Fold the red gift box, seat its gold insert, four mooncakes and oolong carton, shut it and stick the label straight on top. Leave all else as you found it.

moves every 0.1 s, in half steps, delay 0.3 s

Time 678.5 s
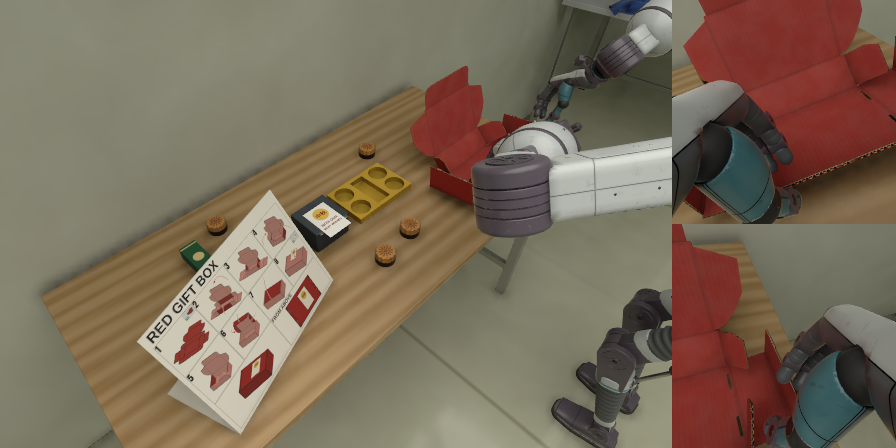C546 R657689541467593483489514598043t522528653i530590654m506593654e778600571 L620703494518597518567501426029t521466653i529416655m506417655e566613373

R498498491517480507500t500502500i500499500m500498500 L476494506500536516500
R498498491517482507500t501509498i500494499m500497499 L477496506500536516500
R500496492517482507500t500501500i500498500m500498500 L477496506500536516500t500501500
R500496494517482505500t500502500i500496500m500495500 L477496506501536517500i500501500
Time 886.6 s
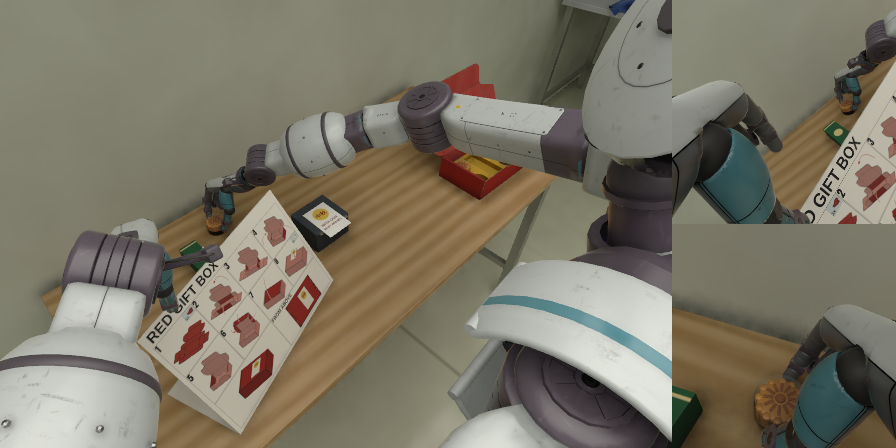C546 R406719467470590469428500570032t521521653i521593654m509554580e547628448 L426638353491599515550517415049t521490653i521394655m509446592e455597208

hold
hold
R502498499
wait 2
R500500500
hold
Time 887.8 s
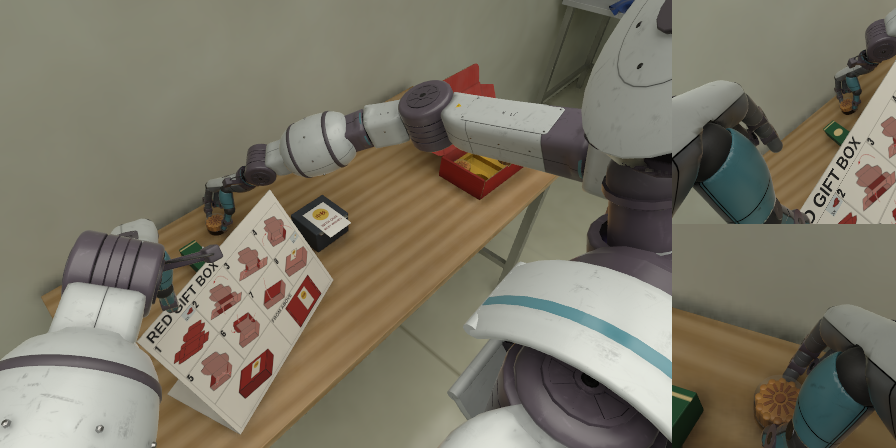C546 R407717467470590469428500570033t521521653i521593654m509556578e548627449 L426638353491599515550517415049t521490653i521394655m509446592e455597208

R536420520499492498500e543444545
R555424526499490498500e562448553
R575440523497490497500e579456558
R592456522497490497500e591464559
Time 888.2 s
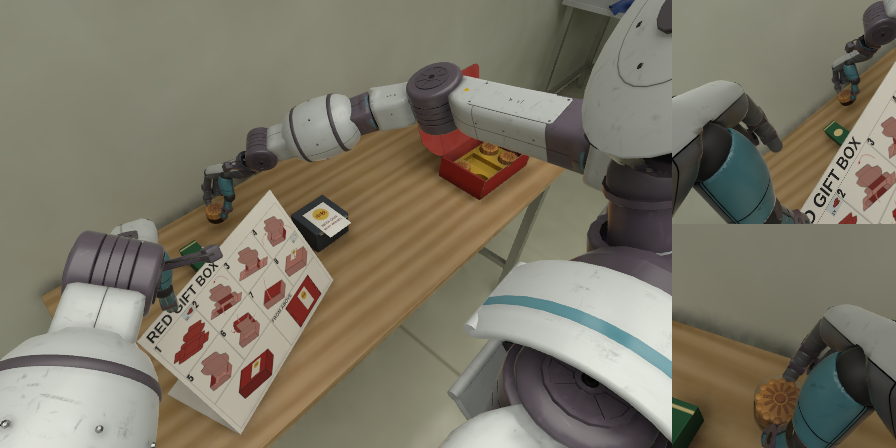C546 R410706469472591469427500568033t521521653i521593654m509556578e551621454 L426638353491599515550517415049t521490653i521394655m509446592e455597208

R604468521497490497500e601470555
R608472522497488497500e606474551
R609472520497488497500
R611478519497490495500
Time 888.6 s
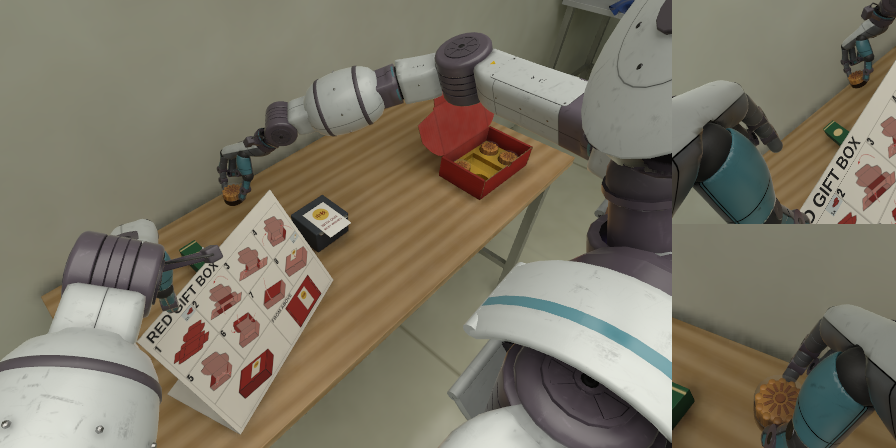C546 R428694474476591467422502563033t521521653i521593654m509556578e572609468 L426638353491599515550517415049t521490653i521394655m509446592e455597208

R609470520497490497500
R609474520497490497500e603482525
R612482517497488497500e602486521
R611486513497488497500e602490514
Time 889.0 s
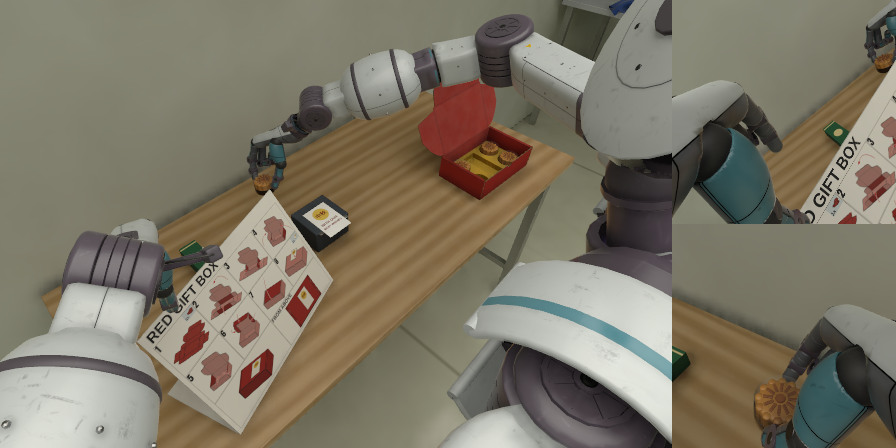C546 R450688478479591465418503557033t521521653i521593654m509556578e594605476 L426638353491599515550517415049t521490653i521394655m509446592e455597208

R612494509497490495500
R610496506497490495500
R613504505497490495500
R615504503497490497500e602504498
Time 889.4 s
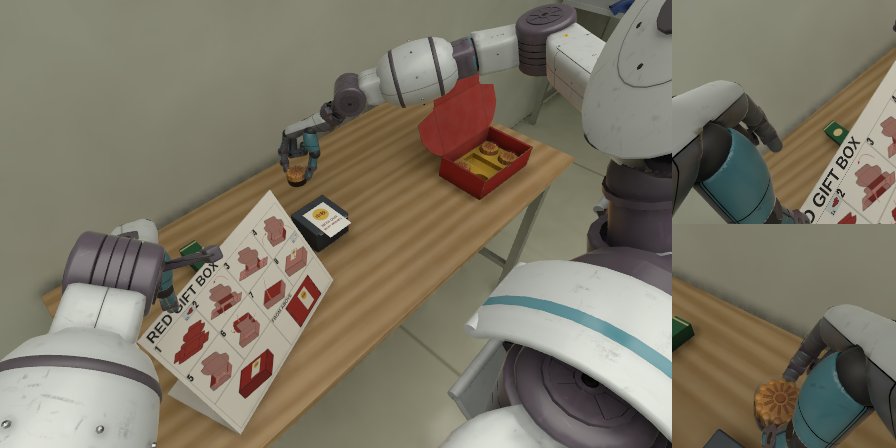C546 R473685481483591463414505551033t521521653i521594654m509556578e615602479 L426638353491599515550517415049t521490653i521394655m509446592e455597208

R613504503497488497500e600500493
R613504503497488497500e599502488
R613502503497490497500e596502483
R615506503497490497500
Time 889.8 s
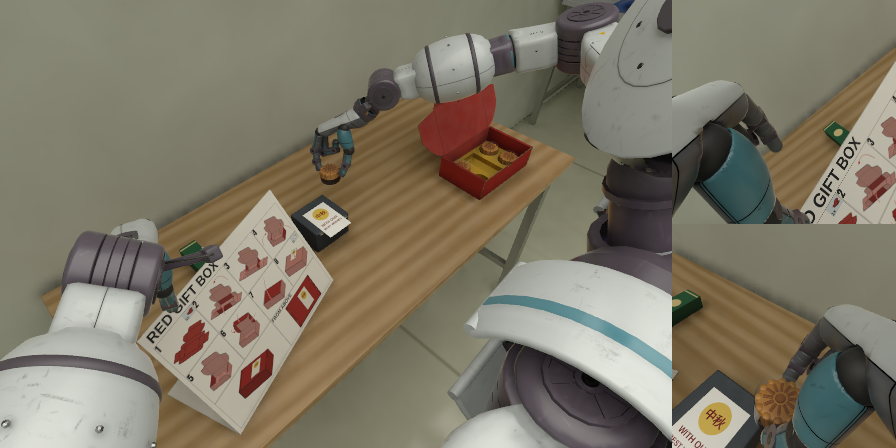C546 R496686481488591461411507545033t521521653i521593654m509556578e636603478 L426638353491599515550517415049t521490653i521394655m509446592e455597208

R613504503497490497500
R613506503497490495500
R613506503497490495500
R613506503497490497500
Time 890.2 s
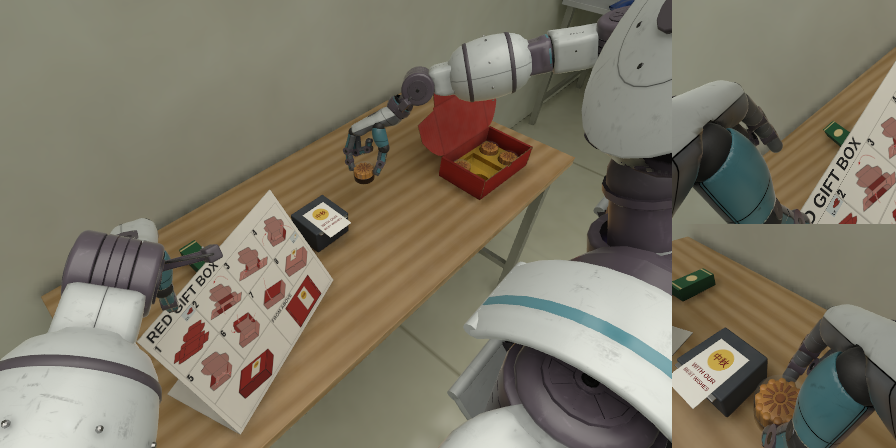C546 R516686482491591460409508540033t521521653i521594654m509556578e651603475 L426638353491599515550517415049t521490653i521394655m509446592e455597208

R613506503497490497500
R613504505497488497500
R613504505497488495500
R611504511497490495500
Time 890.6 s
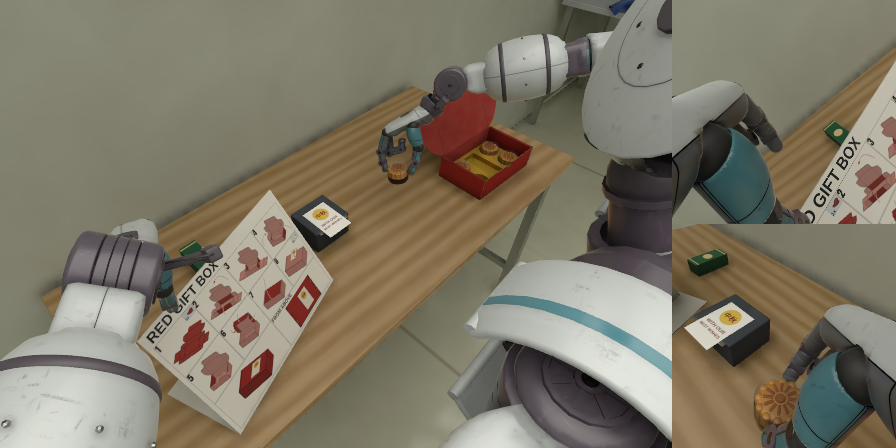C546 R540687482495591458406511534033t521521653i521594654m509556578e670604469 L426638353491599515550517415049t521490653i521394655m509446592e455597208

R610504516497490497500
R606506530499490498500
R602504545499490498500
R598506557497490495500
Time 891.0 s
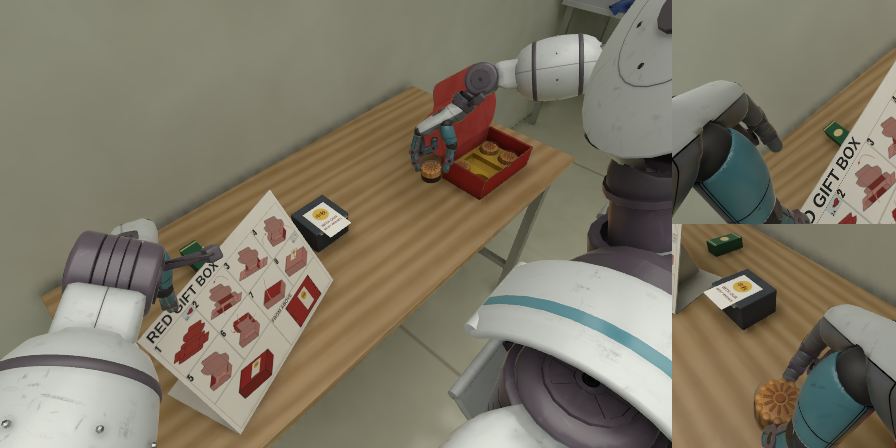C546 R563688484500590457405513527033t521521653i521594654m509556578e686603460 L426638353491599515550517415049t521490653i521394655m509446592e455597208

R595504562497490495500
R594504564497490495500
R594504564499490496500
R594504564499490496500
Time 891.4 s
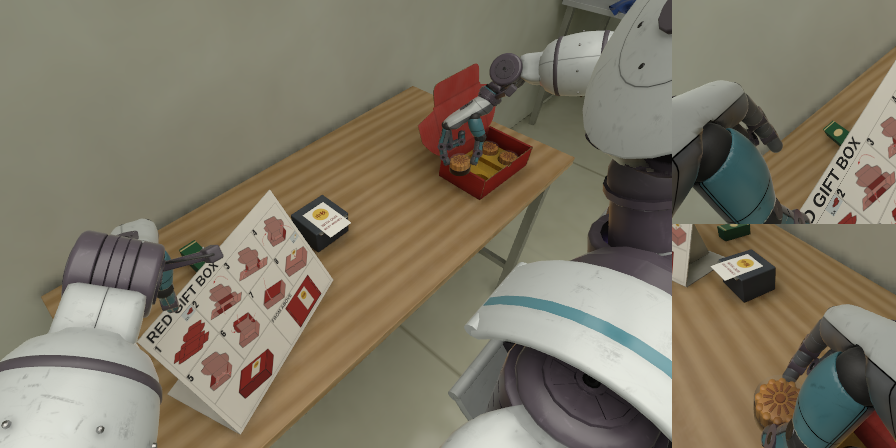C546 R586689494505590457403515519033t521521653i521594654m509556578e696602454 L426638353491599515550517415049t521490653i521394655m509446592e455597208

R594504564499490496500
R575504550499492498500
R538502527t502513498
hold
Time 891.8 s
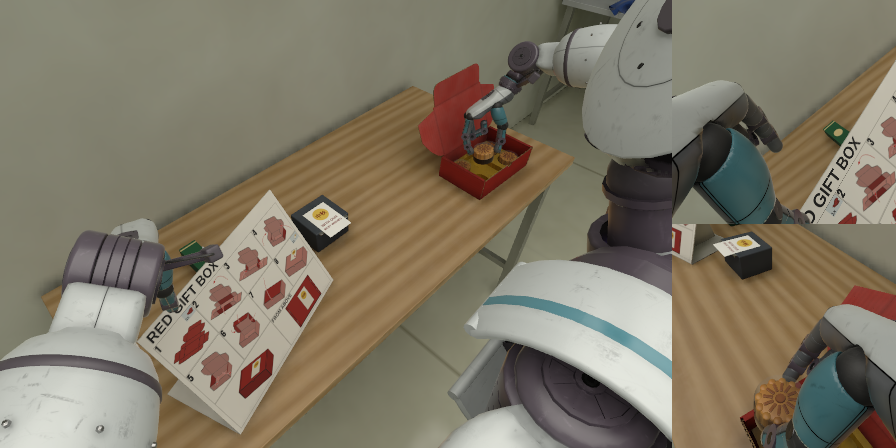C546 R603690505509590457402516513033t521521653i521594654m509556578e697601452 L426638353491599515550517415049t521490653i521394655m509446592e455597208

hold
hold
hold
R481540495501496498500
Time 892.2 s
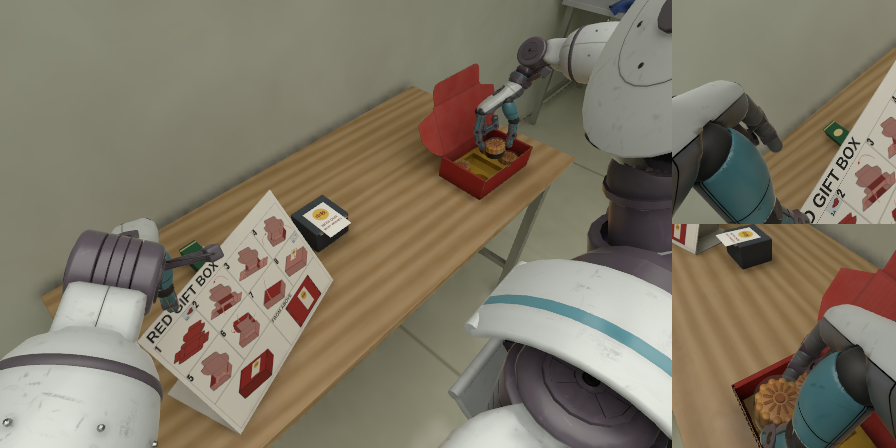C546 R610690510510589456402517511033t522521653i521594654m509556578e697602453 L426638353491599515550517415049t521490653i521394655m509446592e455597208

R464580488501494498500
R465596484498494499500
R479580488500496500500
R492558492
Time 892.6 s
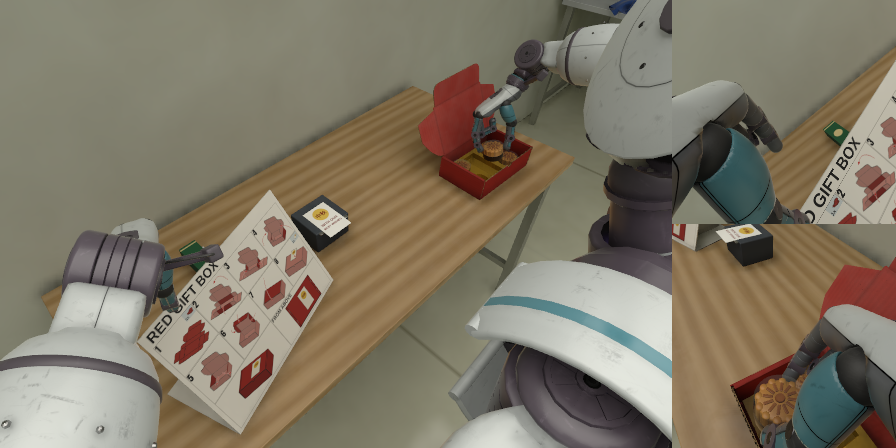C546 R608695509512589457402517509033t522521653i521594654m509556578e696602453 L426638353491599515550517415049t521490653i521394655m509446592e455597208

R498538493
R499522498
R496516499
R494510500
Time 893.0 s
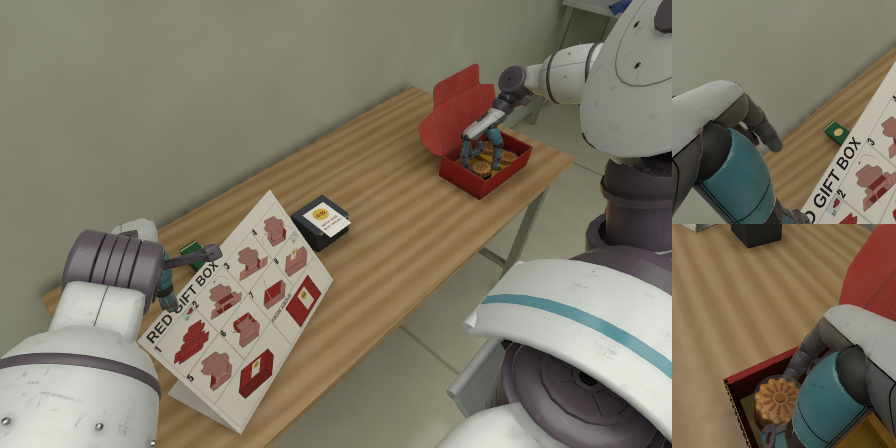C546 R604710507513589456402518507033t522521653i521594654m509556578e689607458 L426638353491599515550517415049t521490653i521394655m509446592e455597208

R494506500499500502500
R496502501501500504500
R498502499502500509500
R502502499501500513500
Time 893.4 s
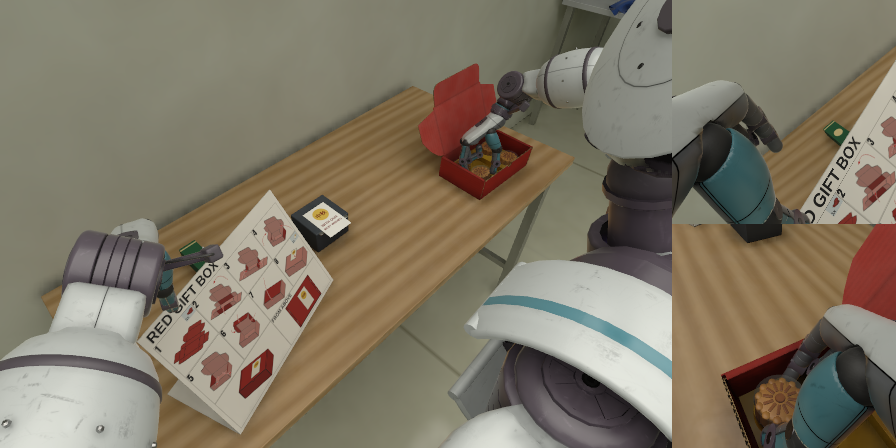C546 R603713507513589457402518507033t522521653i521593654m509556578e688608459 L426638353491599515550517415049t521490653i521394655m509446592e455597208

R507504498500500516500
R509508498501500517500
R510510501502500515500
R508510500501500511500
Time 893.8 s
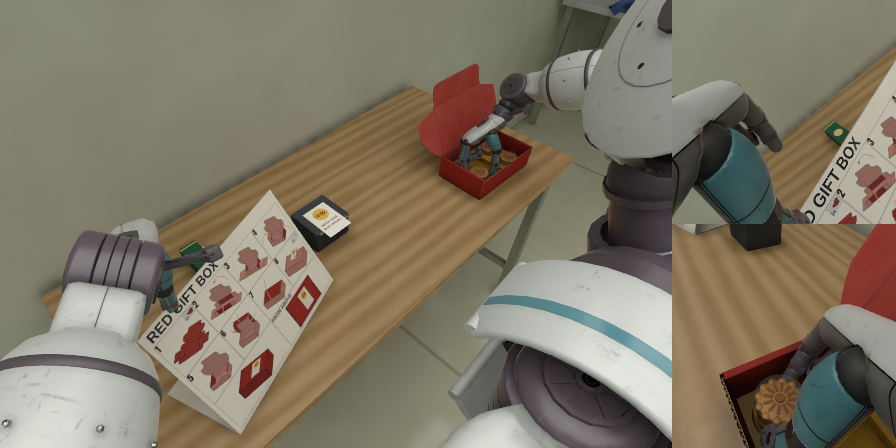C546 R602714507505590457401509507033t522521653i521593654m509556578e689609458 L426638353491599515550517415049t521490653i521394655m509446592e455597208

R504510499500500506500
R502512501499500504500
R500514500
hold
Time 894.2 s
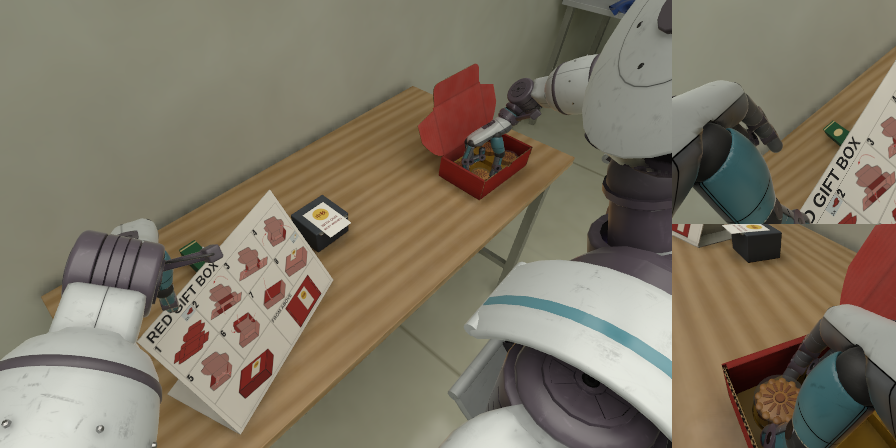C546 R604716507498591458400501507033t522521653i521593654m509556578e690609457 L426638353491599515550517415049t521490653i521394655m509446592e455597208

hold
hold
Rt499513499i502487498
hold
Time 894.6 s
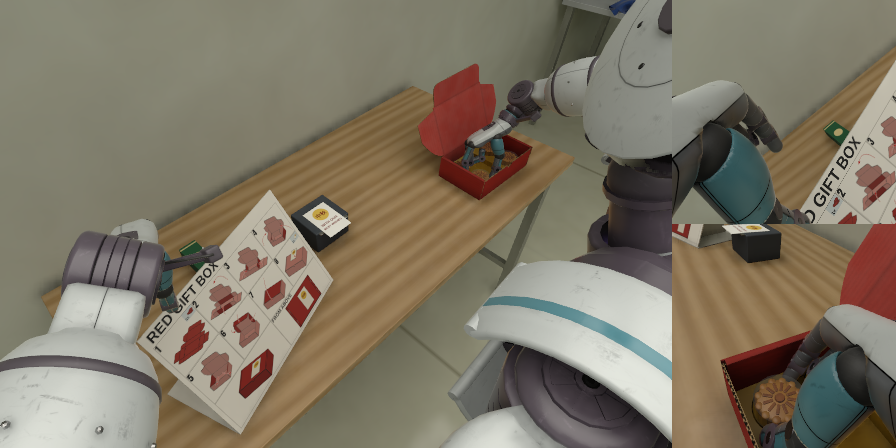C546 R604717507497591458400500507033t523521653i522593654m509556578e689610458 L426638353491599515550517415049t521490653i521394655m509446592e455597208

hold
R501508498t499509499i501490499
Rt499503500i500497500
Rt500500499i500501500
R502504501t500499500
R501500502t500499500i500501500
R502486509t500499500i500501500
R500470515t500498500i500503500
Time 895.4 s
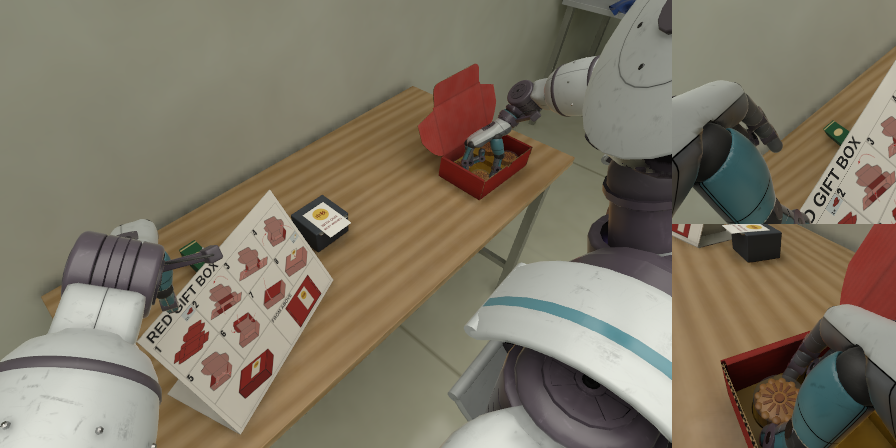C546 R604717507498591458400500507034t523520653i522594655m509556578e689610458 L426638353491599515550517415049t521490653i521394655m509446592e455597208

R501446525t500498500
R501430532t499499500m500499504
R500412537502500501500m500498509
R495402538504500499500t499499500i500502500m500498509
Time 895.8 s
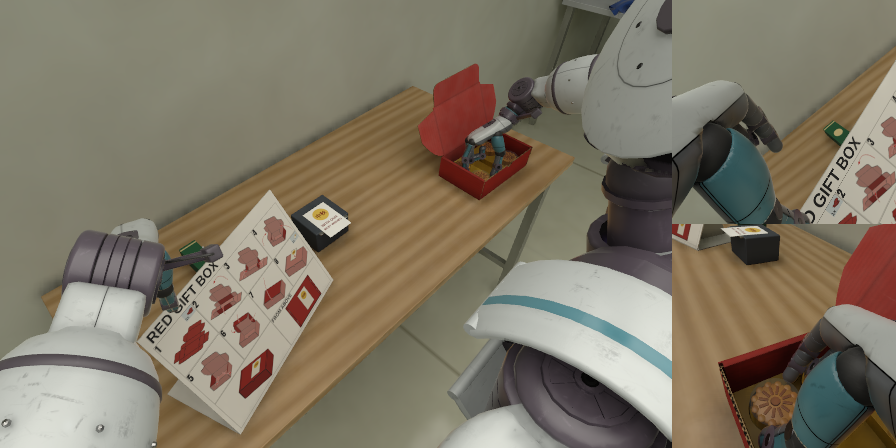C546 R604713509497591458400500507038t523518653i522596655m509556578e690609457 L426638353491599515550517415049t521490653i521394655m509446592e455597208

R488398528506498500500t499499500m500500509
R477396514513496499500t499499500
R467394499519496499500t499497500i499503500m500500504
R460392489523496500500t500498500i500502500m500500502
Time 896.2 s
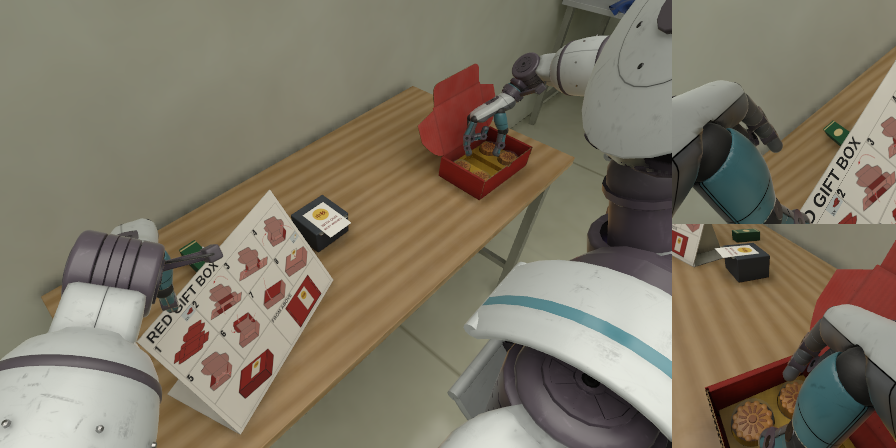C546 R604697516497591459400500507038t522517653i522598655m509554586e692606456 L426638353491599515550517415049t521490653i521394655m509446592e455597208

R455394483525494501500t500496500i500504500
R455394481525494501500t500499500i500501500
R455396483525494499500t500496500i500504500
R457396484525494499500t500499500i500501500
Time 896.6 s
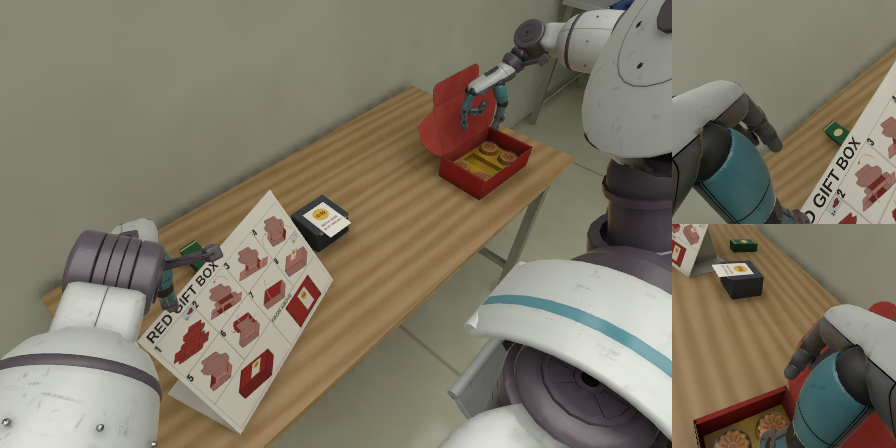C546 R597673517499596473400499504042t522515653i522601655m509554592e698600452 L426638353491599515550517415049t521490653i521394655m509446592e455597208

R455396483525494501500t500496500i500504500
R459402484523494500500
R474436489515496500500t500497500
R489476495
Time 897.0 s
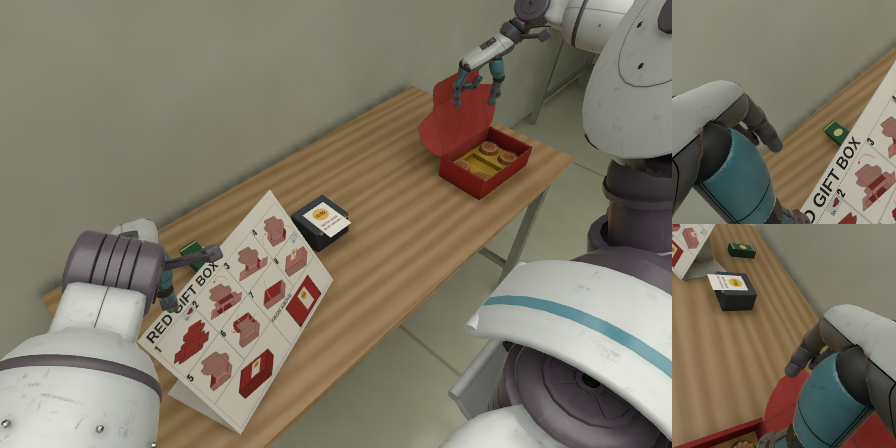C546 R588652514500600491400500499047t521512653i522604655m509554593e700597450 L426638353491599515550517415049t521490653i521394655m509446592e455597208

hold
hold
hold
hold
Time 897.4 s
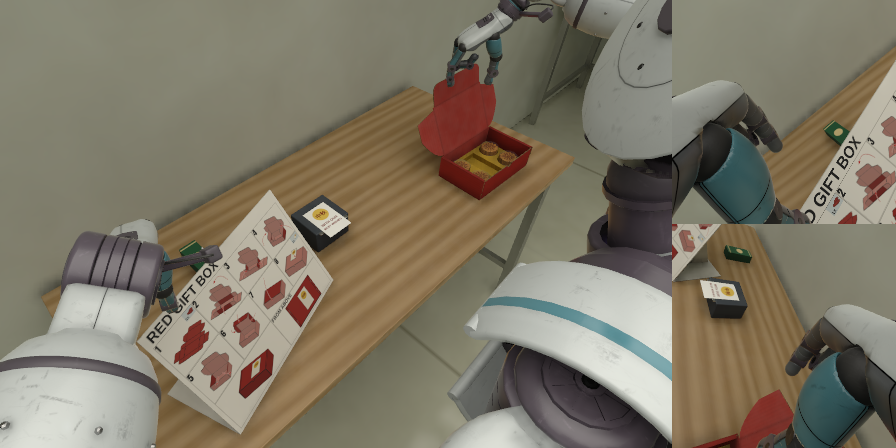C546 R583641512501600500400501497051t521509653i522607655m509554593e699597451 L426638353491599515550517415049t521490653i521394655m509446592e455597208

Rt500499500i500502500m500500501
Rt500494501i502507501m499501514
Rt500486501i505515501m498515539
Rt500482499i507515500m497550556
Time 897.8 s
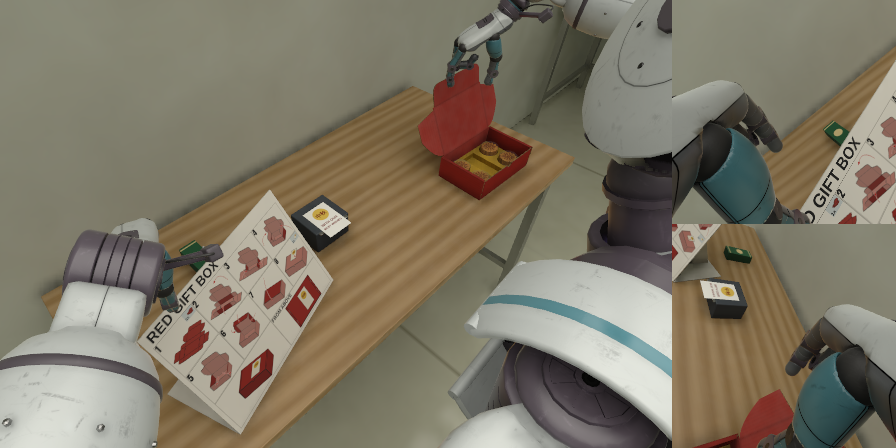C546 R584641513500600500400500497051t521509653i522607655m509554593e699597451 L426638353491599515550517415049t521490653i521394655m509446592e455597208

Rt500484498i506514498m498565544
Rm499551519
Rm500527501
Rm500514499
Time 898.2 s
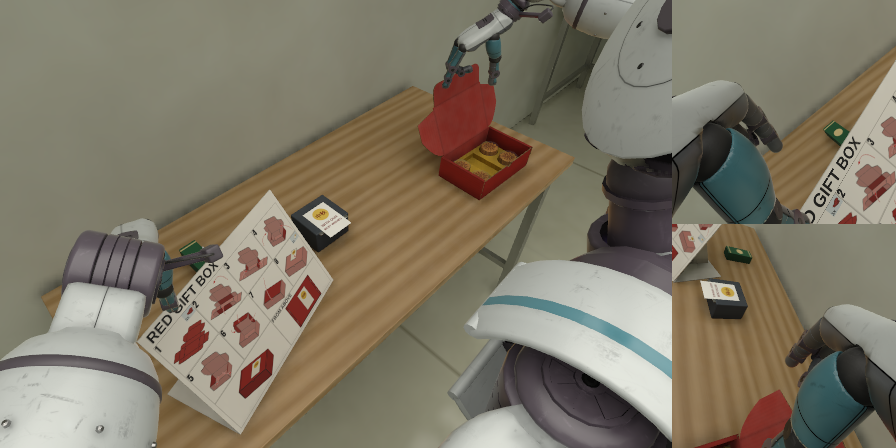C546 R584641513500600500400500497091t521493653i528623655m506585646e699597451 L426638353491599515550517415049t521490653i521394655m509446592e455597208

hold
hold
hold
hold
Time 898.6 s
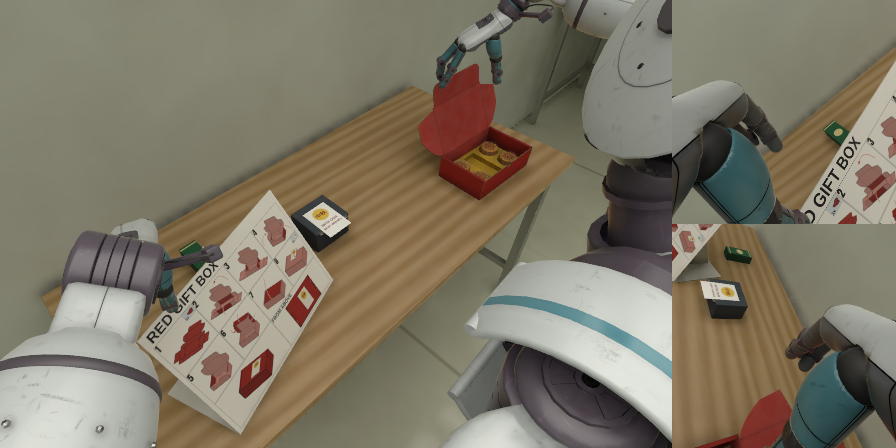C546 R584641513500600500400500497119t521486652i530629654m505626654e699597451 L426638353491599515550517415049t521490653i521394655m509446592e455597208

B500500502
B500500510
B500500523
B500500537
B500500549
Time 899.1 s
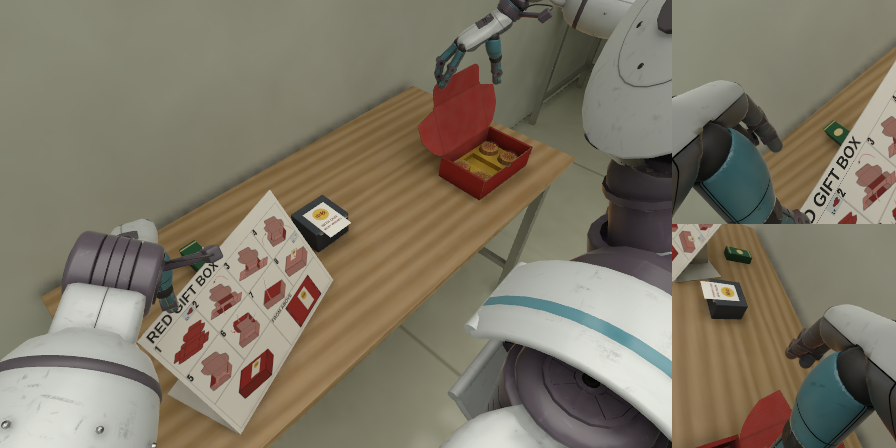C546 R583641513500600500400500497119t521486652i530630654m505630654e699597451 L426638352491599515551517415049t521490653i521394655m509446592e455597208

B500500559
B500500568
B500500574
B500500578
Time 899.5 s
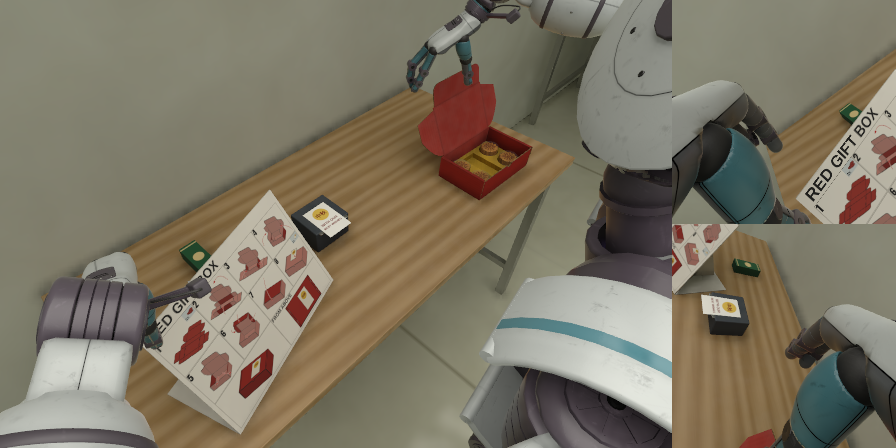C546 R556641509500600500401500483119t521486652i530630654m505630654e679597464 L422638329489599513562517423049t521490653i521394655m509446592e470597190

B500500580
B500500580
B500500578
B500500573
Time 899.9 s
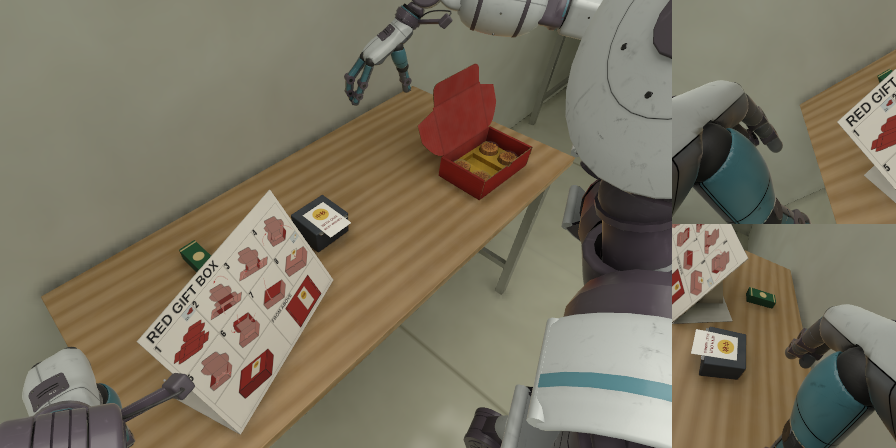C546 R519641498500600500406500465119t521486652i530630654m505630654e654597476 L422638296487599511575517436049t521490653i521394655m509446592e492597171

B500500566
B500500556
B500500545
B500500533
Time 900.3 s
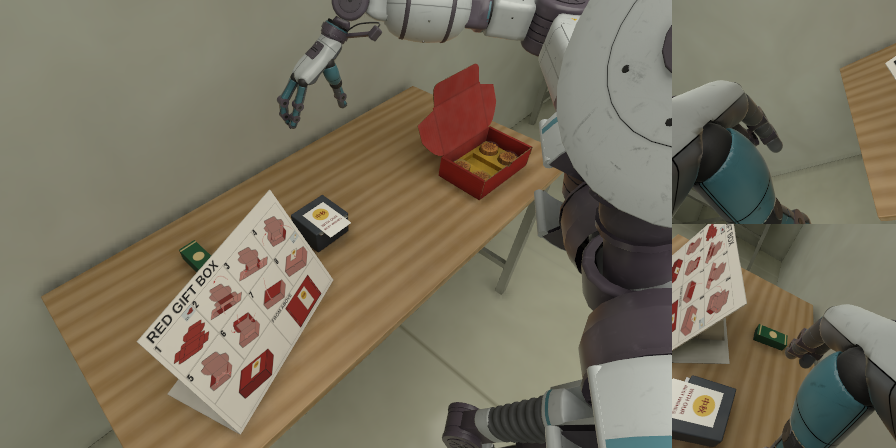C546 R477641475501600500417501444119t521486652i530630654m505630654e608597486 L431638256485599508588517456049t521490653i521394655m509446592e533597149

B500500520
hold
hold
hold
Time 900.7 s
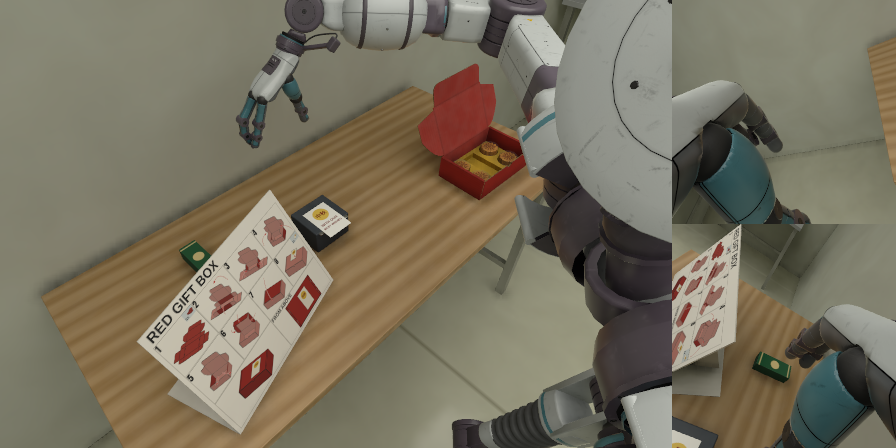C546 R462641463501600500423501436119t521486652i530630654m505630654e592597486 L437638240484599506592517465049t521490653i521394655m509446592e548597144

hold
hold
hold
hold
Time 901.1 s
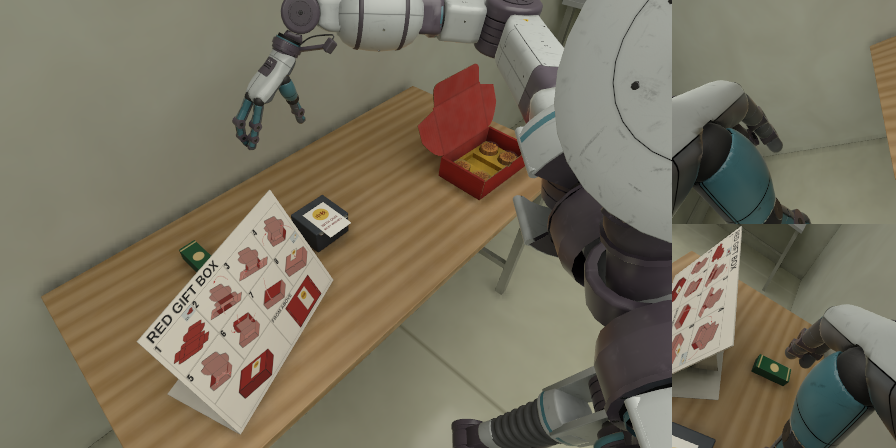C546 R461641462500600500424500435119t521486652i530630654m505630654e590597486 L438638239484599506592517465049t521490653i521394655m509446592e550597144

hold
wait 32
R474528497500498500500t500502501i500498501m500498500
R448556492t500505501
R432574489500496500500i500496501m500496500
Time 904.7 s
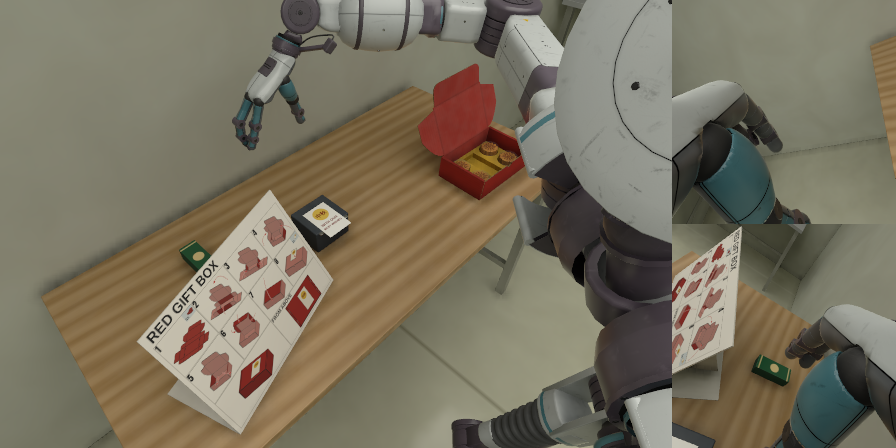C546 R461641462500600500424500435119t521486652i530630654m505630654e590597486 L438638239484599506592517465049t521490653i521394655m509446592e550597144

R432570491t500507502m500499501
R434570492502498501500t500503500i500499500m500498500
R436568490502498501500t500503500i500497500m500496500
R436568490501496502500t500502500i500495500
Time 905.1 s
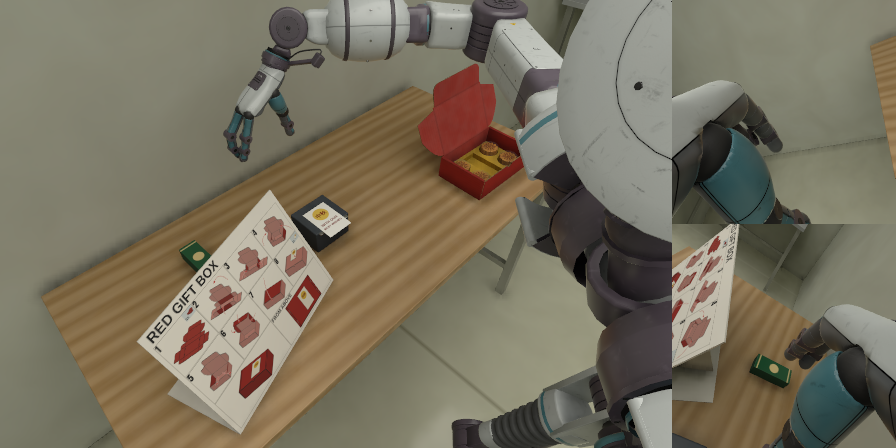C546 R452650461501600500425500434116t521491653i530627654m505627654e581600486 L438638239484599506592517465049t521490653i521394655m509446592e550597144

R435568488t500503500m500495500
R436570482499496502500t500504500i500496500m500495500e438524485
R441568475t500504500i500496500m500495500
R445564466502498501500t500504500i500496500m500495500
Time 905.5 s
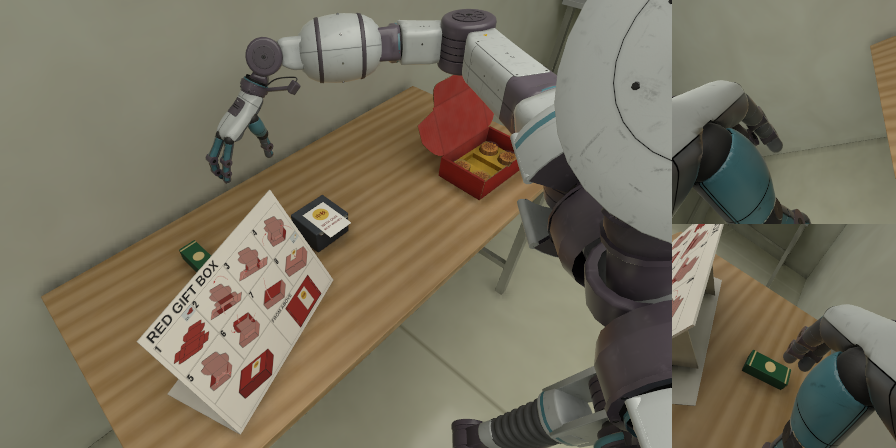C546 R437666459501600500426500432106t521495653i529621655m505623654e564607484 L438638239484599506592517465049t521490653i521394655m509446592e550597144

R448566456502498501500t500502500i501500500m500499500
R447564452501496502500t500507500i500497500m500498500
R449564452501496502500t500502500i500498500m500497500
R449564452t500504500i500496500m500495500
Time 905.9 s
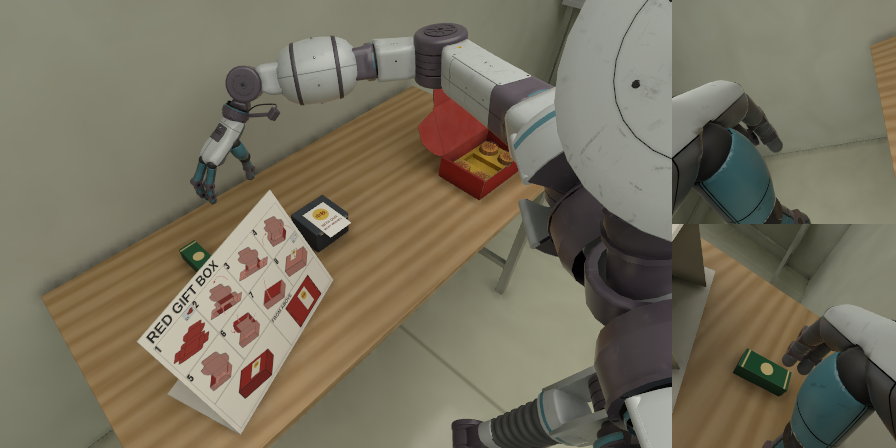C546 R427678454501600499428500431097t521500653i529616655m505617654e554611481 L437638239484599506592517465049t521490653i521394655m509446592e550597144

R449566452502498501500t500504500i500496500m500495500e442528471
R450566450499496502500m500495500e443530467
R450558455499496502500t500503500i500496500m500495500e445530466
R469538470i500496500
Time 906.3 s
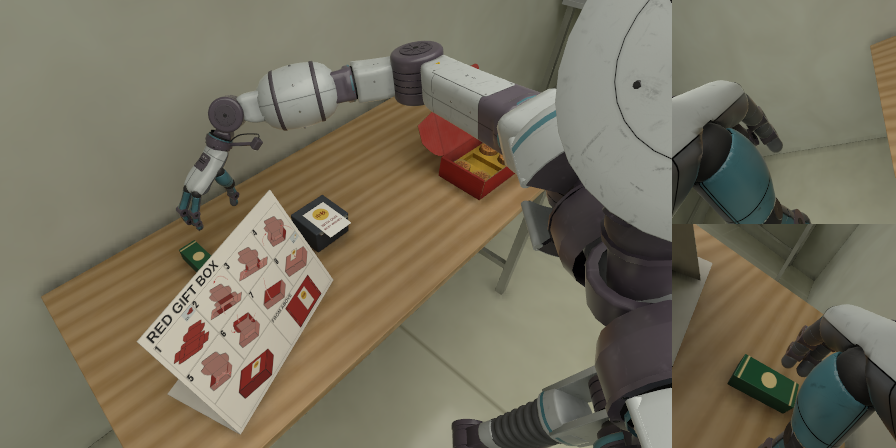C546 R416691444501600500429500429089t522504653i530614655m506614654e542618475 L438638239484599506592517465049t521490653i521394655m509446592e550597144

Rt500503500i500499500m500499500
Rt499500500m500499500
Rt500501500i500499500
Rt500507500i500495500m500497500
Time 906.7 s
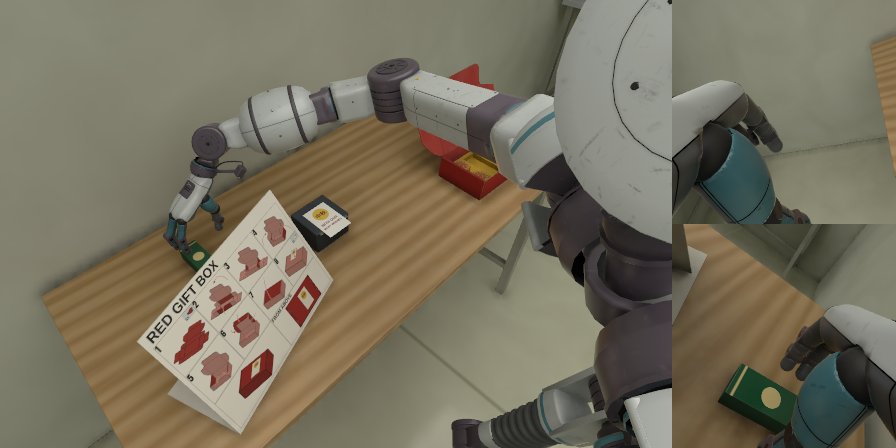C546 R406704435501600500431500428079t522508653i530608655m506608654e530624469 L437638239484599506592517465049t521490653i521394655m509446592e550597144

Rt500499500i500499500m501500500
Rt500498500m500501500
R499500502m500501500
R499500502
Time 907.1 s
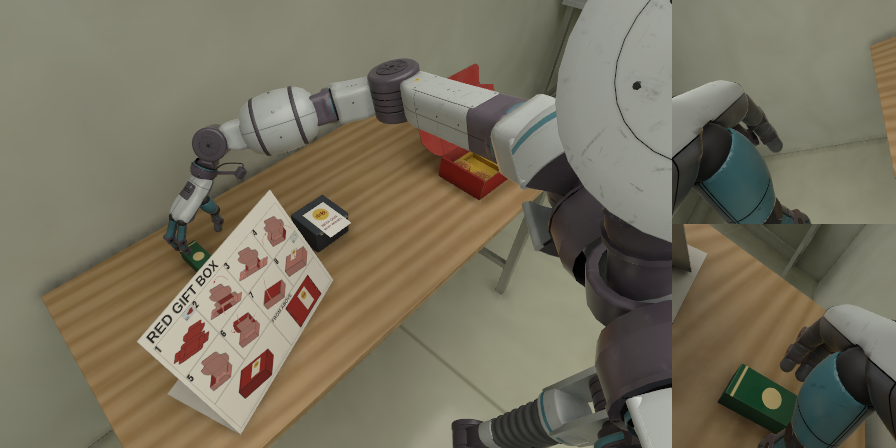C546 R407703435500600500431500428073t521512653i530605655m506606654e531624469 L438638239484599506592517465049t521490653i521394655m509446592e550597144

hold
hold
hold
R485512485
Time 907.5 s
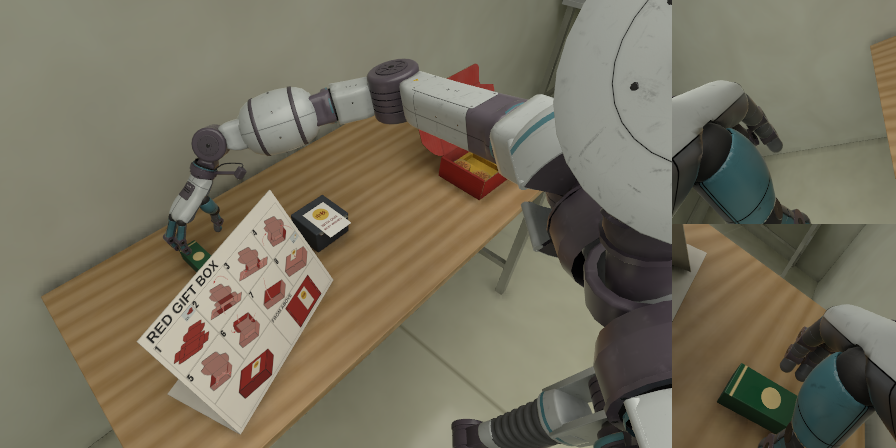C546 R406703436500600500431500428078t521509653i530607655m506607654e531624469 L438638239484599506592517465049t521490653i521394655m509446592e550597144

R473524472500502500500
R471534469
R481534480502502501500
R492536492
